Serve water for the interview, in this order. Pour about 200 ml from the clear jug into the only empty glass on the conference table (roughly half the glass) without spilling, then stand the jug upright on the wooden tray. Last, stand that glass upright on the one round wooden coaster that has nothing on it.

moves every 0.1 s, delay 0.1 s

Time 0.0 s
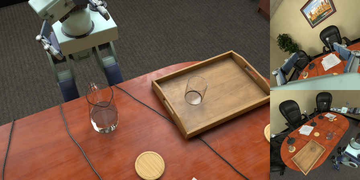C553 R470601369563507422425533443138e418564505

hold
R501500500500500501500
R503503500499499503500
R508507499497496508500
R514513498495493514500
R519518498494491519500
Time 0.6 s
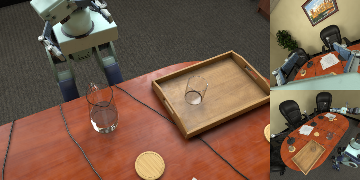C553 R473603369565510425425525439138e418563504

R523524499492488524500
R526531500490485528500
R527538502488481531500
R526543504487477534500
R521545501488476532500
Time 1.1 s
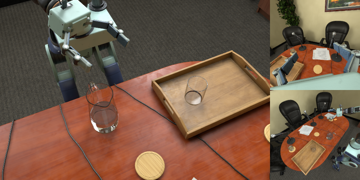C553 R485617369573530438441481421138e425560492

R510540495493479523500
R499536491500483516500
R493538491504484513500
R489542493506484511500e519507450
R484545496507483509500e513511449
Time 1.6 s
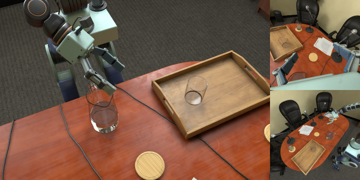C553 R489639367574557464489457410138e437560470

R479544500509483508500e507515449
R477544505510484506500e503517450
R473542508511485505500e499519452
R470539510512485503500e495522454
R471535512512486502500e491524459
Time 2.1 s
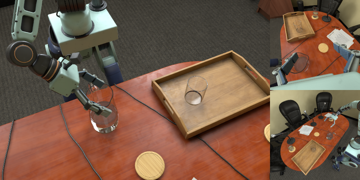C553 R475666368571571502527476407138e441568442

R471531513511488501500e489523464
R472526514510490499500e488522469
R474522513510492498500e487521473
R479517512509493499500e488519478
R482514510507494499500
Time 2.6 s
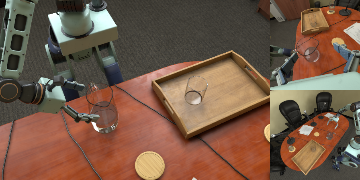C553 R460681376568567531545494411138e435581423

R486510508505496499500
R491506505504497499500
R496503502
hold
hold
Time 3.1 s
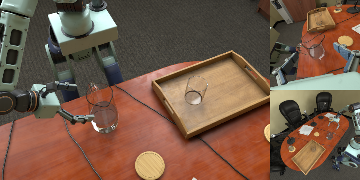C553 R455685379567563540551500414138e431587417

hold
R501503501500500500497
R502506503500500500491
R504512506
R506517509500500500493
R510521510
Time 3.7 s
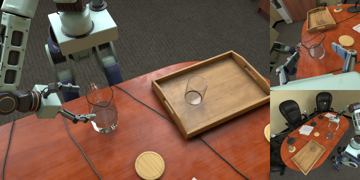C553 R456688380567563540551500414129e431587416

R513522512
R516522512
R518520512
R518516510
R516514509
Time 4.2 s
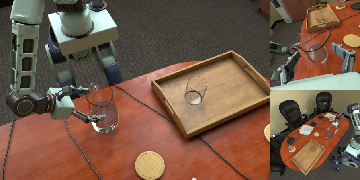C553 R463699386567563540551500414125e434589414

R512512507
R509509505
R506506504
R504503502
hold
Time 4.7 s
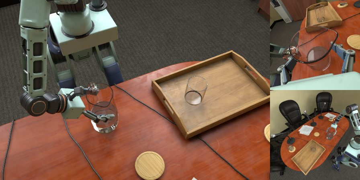C553 R469705390567563540551500414125e436591413

R500500500500501500500
R500500500500501500460
R500500500500500500460
R500500500500500500460
R500500500500500500460
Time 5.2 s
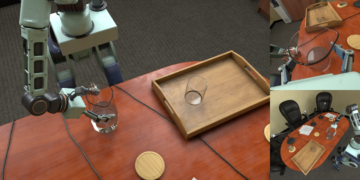C553 R470705390567563539550500413118e436590413

R500500500500500500460
R499500501500500500490
R499500501500500500490
R499500501500500500490
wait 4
R500498501
R500495501
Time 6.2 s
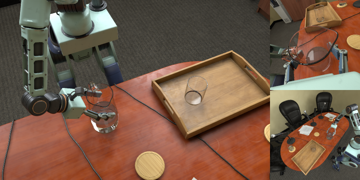C553 R470705390567563539550500413105e436590413

R501489502
R503483503
R507479505500499500500
R510475507
R516474511
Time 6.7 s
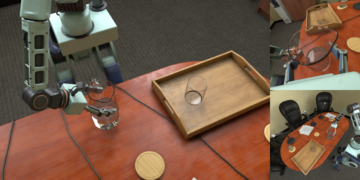C553 R472700392567563539550500414105e437587417

R521476516
R528478520502499501500
R531480523504499502500
R535482526505498502500
R538484528506498503500
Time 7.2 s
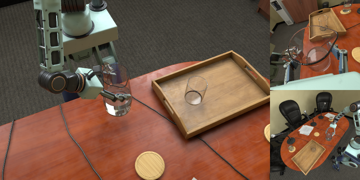C553 R487689402565563542551504414105e443577428

R539485529507499504500
R538485528508499505500
R537485528510499506500
R538487528512499507500
R538489528512499507500
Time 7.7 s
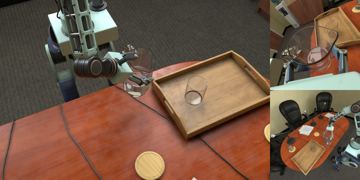C553 R509683418558561554552523418105e451573436

R539491529512499507500
R539494528512500508500
R538498528512500508500
R538502527512499508500
R537506527513499508500
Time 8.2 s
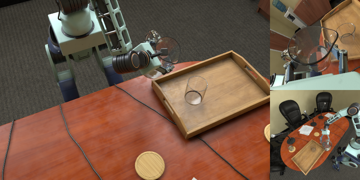C553 R528681433549557566549545425105e463576436

R532509522512500508500
R527510518512500508500
R522511513512500508500
R518512509512501508500
R512510505511501507500
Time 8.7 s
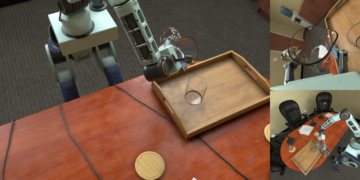C553 R547689445540546579541569440105e477588430

R508508502510500507500
R505506499509500507500
R502505497509501506500
R500503497507501504500
R500500498506500503500
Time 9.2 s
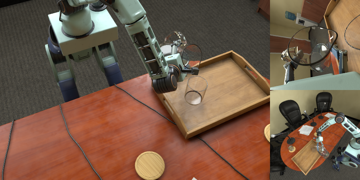C553 R551694445536537585533581451105e484599424

R500499499504500503500
R499498499503500503500
R499497499503500502500
hold
R499497500503500502500
